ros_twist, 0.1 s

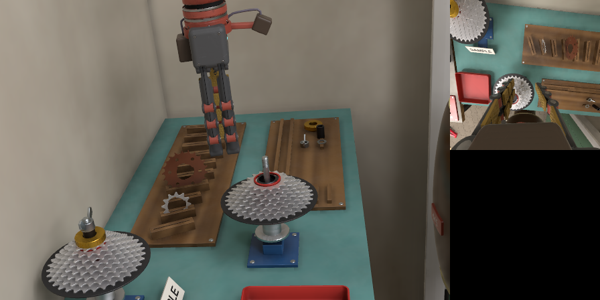R 533 -1 190, -2 1 -100, 5 -100 -1, 50. Base. Camera 446 867 577, 9 -90 -43, -99 -4 -12

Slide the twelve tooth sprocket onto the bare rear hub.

twist: {linear: {x: 0.171, y: -0.115, z: -0.097}, angular: {x: 0.03, y: -0.01, z: 0.32}}
gripper: {position: 0.014}
cmd_vel: {linear: {x: 0.000, y: 0.000}, angular: {z: 0.00}}
